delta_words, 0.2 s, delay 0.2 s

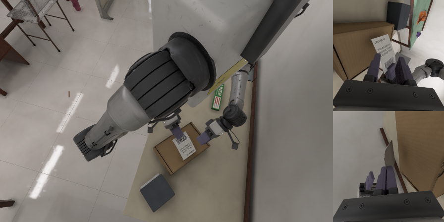R 91 768 223, 55 34 -76, -20 94 28, 0. L 192 743 195, -68 57 -45, -50 -82 -29, 35. Base. Camera 923, 4 91 41, 100 -4 0

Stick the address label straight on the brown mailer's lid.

R left 2 down 35 away 4 tipaway 0 open 1 L left 16 down 13 near 11 tipaway 0 B500500500
